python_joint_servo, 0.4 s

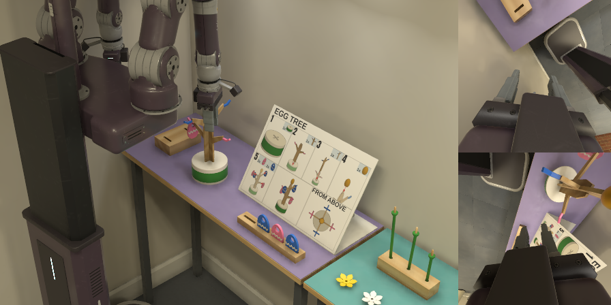R joints -16 24 46 106 -19 4 -81, 333 -118 1049, 1 -2 -100, 90 43 0, 28. L joints 14 16 39 127 2 -3 -65, 276 243 1091, 1 0 -100, -76 -66 -1, 61. Torso joints 948. Base. Camera -990 -1382 2130, 62 56 -54, 67 -74 0
right.servo_j([-0.271, 0.416, 0.797, 1.853, -0.324, 0.077, -1.418])
right.gripper.move(0.028)
left.servo_j([0.241, 0.287, 0.672, 2.221, 0.036, -0.047, -1.134])
left.gripper.move(0.061)
torso.move(0.948)
base.move(0.000, 0.000, 0.000)

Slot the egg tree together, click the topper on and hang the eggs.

right.servo_j([0.055, 0.402, 1.116, 1.616, -0.455, 0.011, -1.349])
left.servo_j([0.240, 0.288, 0.672, 2.222, 0.041, -0.047, -1.138])
